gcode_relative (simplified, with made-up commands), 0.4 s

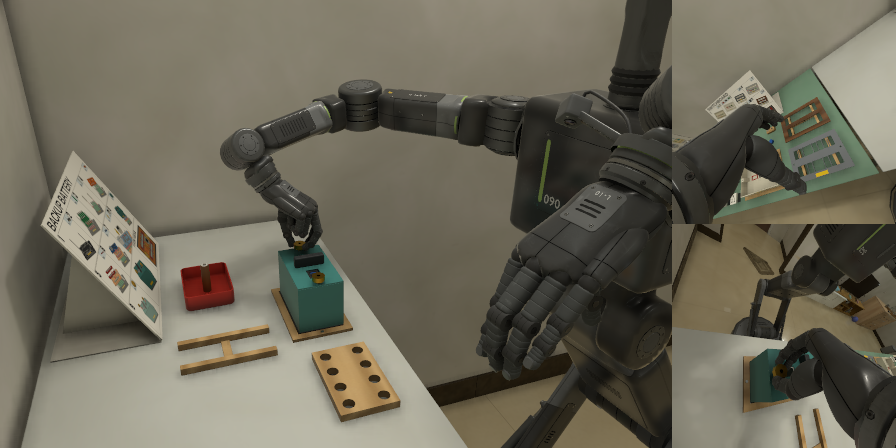R 399 -373 126, 0 0 -100, -80 60 0, 16, tips 15 30 124, 23 61 125, 6 61 125, -10 43 55, -22 42 51. L 418 281 340, 0 0 -100, -100 0 0, 96, tips 15 12 123, 21 -106 124, 4 -106 125, -13 -107 122, -28 -104 102. Base. Camera 751 561 627, -38 -82 -42, -91 42 0

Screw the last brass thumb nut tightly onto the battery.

T1 G91 G1 X-0.6 Y0.1 Z-0.9 A-0.1 B0.1 C-26.6 S0.9
